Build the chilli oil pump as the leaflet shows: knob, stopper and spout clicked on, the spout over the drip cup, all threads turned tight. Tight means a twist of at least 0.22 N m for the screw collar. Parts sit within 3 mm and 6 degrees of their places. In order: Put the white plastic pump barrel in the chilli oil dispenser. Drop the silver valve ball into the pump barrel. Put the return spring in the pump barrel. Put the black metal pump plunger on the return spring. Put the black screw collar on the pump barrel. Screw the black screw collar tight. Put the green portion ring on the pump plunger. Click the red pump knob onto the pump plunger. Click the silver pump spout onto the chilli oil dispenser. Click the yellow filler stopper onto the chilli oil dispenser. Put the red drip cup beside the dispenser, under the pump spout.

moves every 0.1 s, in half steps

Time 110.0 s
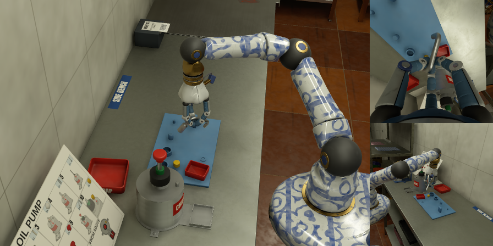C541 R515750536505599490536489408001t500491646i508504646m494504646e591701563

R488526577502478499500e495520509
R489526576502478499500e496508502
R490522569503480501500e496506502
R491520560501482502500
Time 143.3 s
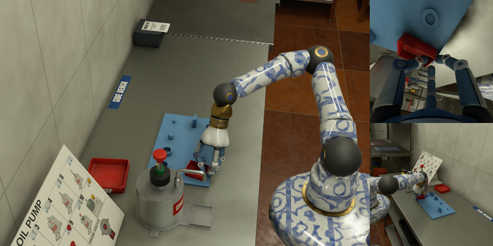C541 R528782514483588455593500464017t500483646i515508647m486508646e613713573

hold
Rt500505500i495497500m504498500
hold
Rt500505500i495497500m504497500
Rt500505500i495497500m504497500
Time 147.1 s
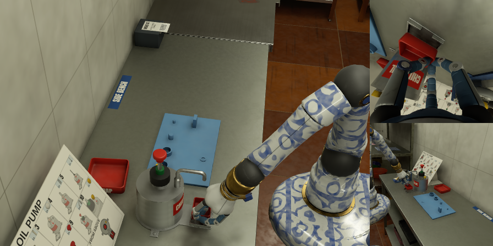C541 R522778466456589513483506402001t500490646i506504645m494505645e603662470

hold
hold
hold
hold
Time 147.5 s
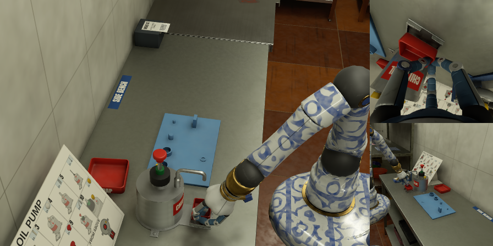C541 R522779466456589513483506402001t500490646i506504645m494505645e603662470

R501508502502502504500
R502516504504504503500
R502520499504502503500
R501520502t500507497i492495496m507495496
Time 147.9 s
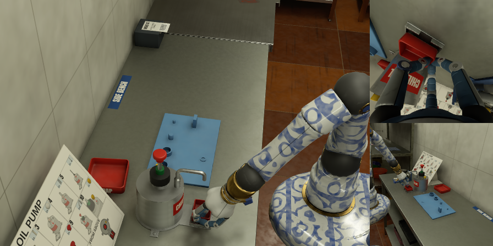C541 R522781466454588515481507402001t500490646i506504645m494505645e602664465

R503514501t500502499i497498499m502498499
Rt500499500i501500500m499500500
R500500500i501500500m499501500
Rt500499499i502501499m498501499
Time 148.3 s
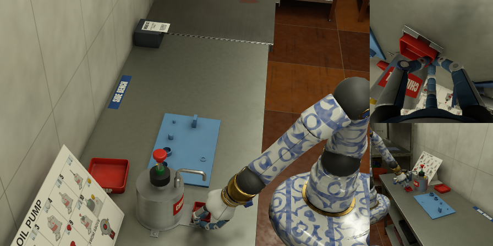C541 R523783466454587515481507402003t500488647i507505646m493505645e602665463

Rt500499499
hold
hold
hold
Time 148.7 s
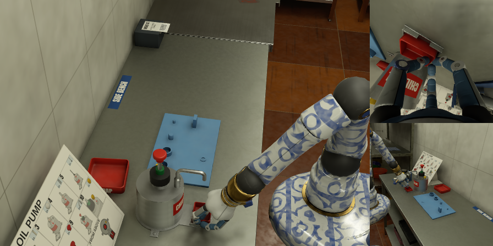C541 R523783466454587515481507402006t500487646i508506645m491506645e602665463

hold
R500484500
R502464499
R516440497i502501501m499500501
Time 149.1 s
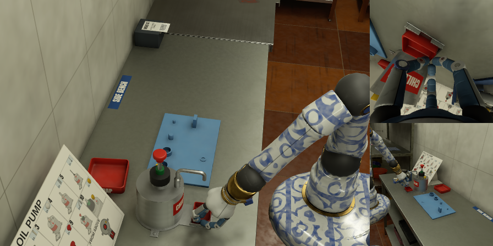C541 R523780466454587515481507402006t500487646i509506645m491506645e604663466

R535424495t500496501i505502501m495502502
R554422492t500490501i510505501m490505502
R565428492t500486501i514507501m486508501
R568436490t500487500i513507500m487507500
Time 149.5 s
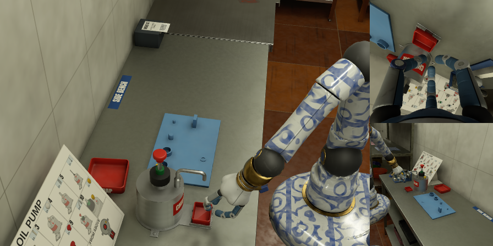C541 R533764465454588514482507402025t500478647i517510646m483510646e612657493

R568444490i509505500e496512628
R562458491
R552476493
R537490494
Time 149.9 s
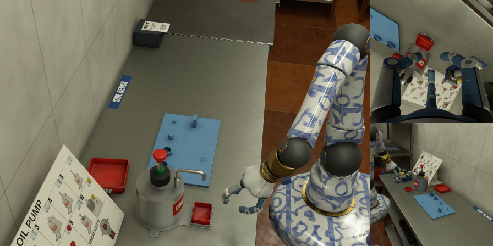C541 R546755463454587515482507402043t500470647i526515646m474515646e612660514

R521496497
R509500500
hold
hold
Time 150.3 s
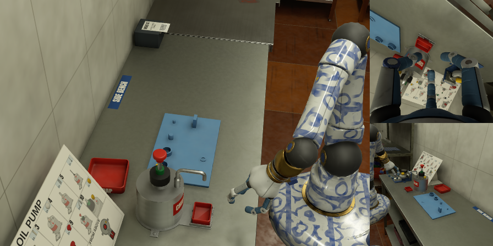C541 R549755463454588515482507402044t500470647i526515646m474515646e612660516

hold
hold
hold
hold
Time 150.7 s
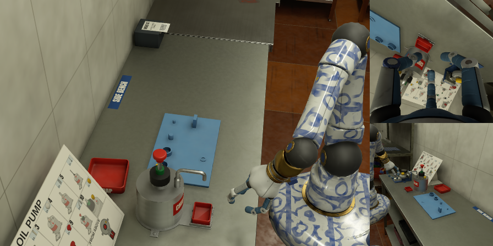C541 R549755463454588515482507402044t500470647i526515646m474515646e612660516

hold
hold
hold
hold
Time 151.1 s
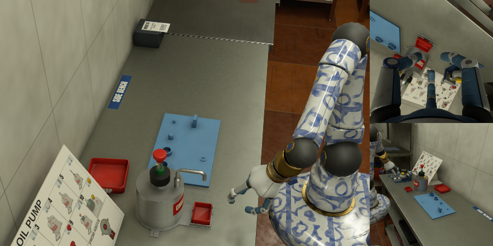C541 R549755463454588515482507402044t500470647i526515646m474515646e612660516

done
